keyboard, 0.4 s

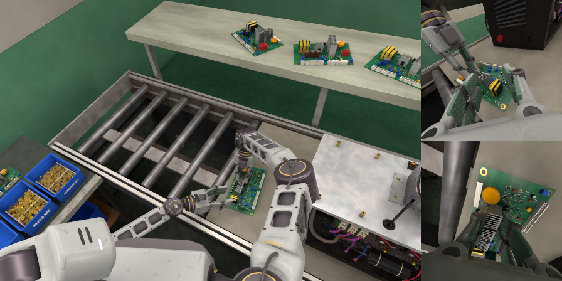R 20 1086 639, -10 97 -22, 93 1 -37, 25. L -67 1049 521, 88 34 32, 34 0 -94, 53. Camera 1932, -10 78 62, 99 12 0

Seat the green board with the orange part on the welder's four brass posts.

R> x24 L> d24 f22 w12
